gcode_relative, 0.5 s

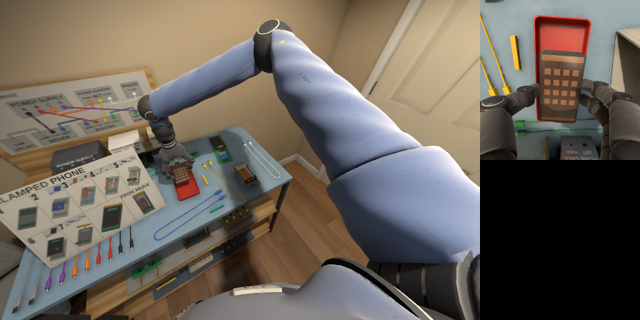R 726 139 71, 0 0 -100, -22 98 0, 66, tips 0 -44 176, 15 44 178, -15 44 178. Base. Head -15 45. Camera 136 -23 695, 68 -18 -71, -25 -97 0

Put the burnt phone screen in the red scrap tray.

G91 G1 X21.8 Y4.3 Z-20.7 A0.0 B0.0 C0.0 S51.0
